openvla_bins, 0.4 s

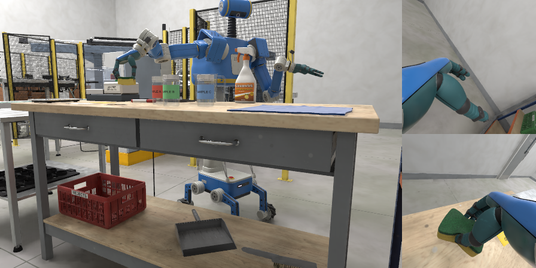R -333 -244 1234, 4 98 -19, -99 2 -12, 36, tips 15 14 125, 22 65 126, 4 65 126. L 690 -367 1688, 58 40 -71, -76 -5 -65, 92, tips 15 6 124, 21 -101 126, 4 -100 125. Base. Camera 944, 0 -99 -15

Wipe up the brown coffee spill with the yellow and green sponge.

104 180 139 129 147 131 54 128 128 128 128 128 128 128 128 128 128 128 128 128 128 128 245 128 128 128 128 128 128 128 128 128 128 128 128
